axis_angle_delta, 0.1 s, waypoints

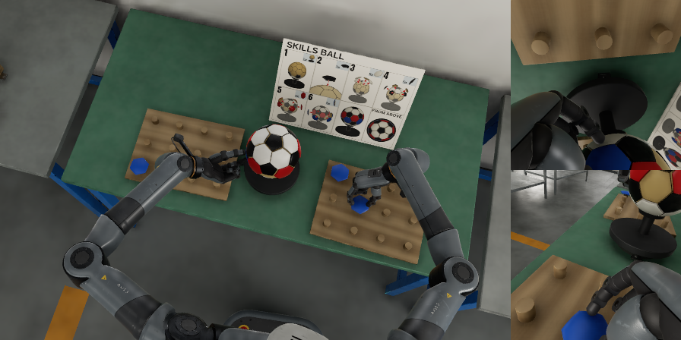R 561 -195 828, -41 0 -91, 12 99 -6, 20, tips 16 21 124, 26 71 125, 6 45 64, -14 43 56. L 610 178 935, 46 -88 8, 20 19 96, 23, tips 16 -20 124, 26 -74 125, 6 -44 75, -13 -41 67. Base. Camera 103 66 2334, 32 5 -95, 14 -99 0

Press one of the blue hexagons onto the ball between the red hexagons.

right position: 0.0 -0.1 -0.1; gripper: 0.6; thumb: 0.2 1.5 -0.4; index: -0.1 -1.5 -0.4; middle: 0.0 0.0 -0.1; ring: 0.0 -0.1 0.1
left position: 0.1 0.0 0.0; rotation: 0.72 0.44 0.54 0.1; gripper: 2.3; thumb: 0.1 0.0 0.0; index: 0.0 0.0 0.0; middle: 0.0 0.0 0.0; ring: 0.0 0.0 -0.1
base: 0.0 0.0 0.0
